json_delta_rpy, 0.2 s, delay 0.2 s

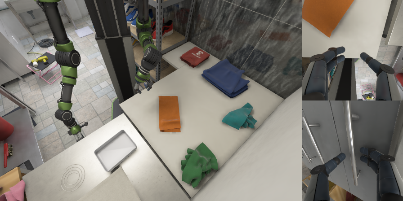R 552 -260 795, 77 43 -47, 41 23 88, 34, tips 0 -26 145, 12 25 146, -12 25 147. L 337 165 1023, 0 0 -100, 44 -90 0, 37, tips 0 27 146, 12 -26 147, -12 -26 146. Base. Camera 900 151 1710, -57 6 -82, 14 99 -2

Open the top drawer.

{"right": {"grip": 0.16, "thumb": {"thumb_x": 0.0, "thumb_y": 3.0, "thumb_z": 0.0}, "index": {"index_x": 0.0, "index_y": -2.8, "index_z": 0.0}, "middle": {"middle_x": 0.0, "middle_y": -3.6, "middle_z": 0.0}}}
